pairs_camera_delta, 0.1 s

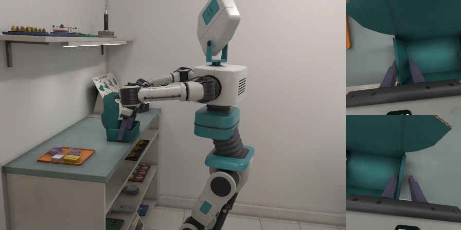R -252 66 1877, -30 92 25, 11 -23 97, 36. L -271 113 1675, -30 92 26, 11 -23 97, 36. Base. Camera 547, 4 -97 -24

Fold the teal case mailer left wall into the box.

R: position x=+0 y=+0 z=+0 rotation rx=-0.1 ry=+0.0 rz=-0.1 | L: position x=+0 y=+1 z=-1 rotation rx=-0.1 ry=+0.0 rz=+0.0 grip=-2 | base forward=+0 left=+0 turn_left=+0.0
